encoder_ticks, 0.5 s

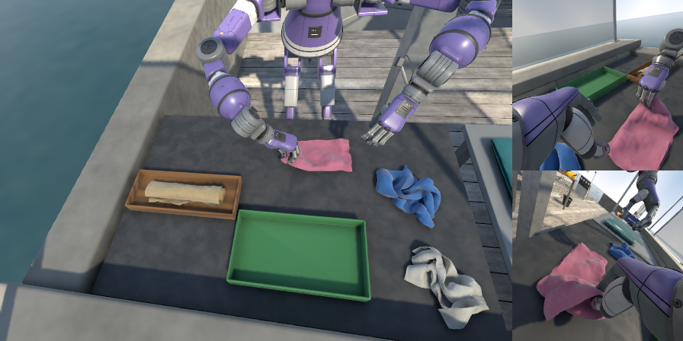R joints 103 37 -84 70 118 -62 -68, 574 -108 861, 1 7 -100, 3 100 7, 0, tips 16 45 122, 20 56 125, 4 52 124, -13 51 122. L joints 130 54 -106 95 110 -40 16, 568 140 981, -17 -38 -91, -91 42 0, 39, tips 15 -20 125, 21 -74 126, 4 -74 126, -13 -74 122. Torso joints 397. Base. Camera 1119 -97 1647, -52 -13 -85, -7 99 -11
3225,2468,1090,2839,3387,1344,1276,0,16,45,122,20,56,125,4,52,124,-13,51,122,3522,2668,840,3134,3304,1590,2226,39,15,-20,125,21,-74,126,4,-74,126,-13,-74,122,397,0,0,2048

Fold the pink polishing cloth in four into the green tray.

3283,2474,1093,2870,3417,1322,1323,0,19,66,112,20,39,118,4,47,122,-13,50,122,3521,2668,840,3134,3304,1590,2226,39,15,-21,125,21,-74,126,4,-74,126,-13,-73,122,397,0,0,2048
